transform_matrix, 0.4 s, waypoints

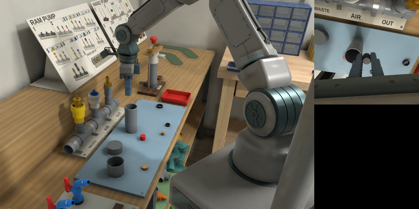R 620 27 949, 0 0 -100, 74 -67 0, 17. Base. Camera -204 589 1433, 67 -57 -48, -64 -77 4
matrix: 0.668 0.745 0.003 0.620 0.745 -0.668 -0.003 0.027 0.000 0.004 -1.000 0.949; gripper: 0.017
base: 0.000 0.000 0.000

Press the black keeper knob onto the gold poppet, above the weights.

matrix: 0.698 0.716 -0.003 0.629 0.716 -0.698 -0.002 0.170 -0.003 -0.001 -1.000 1.004; gripper: 0.000
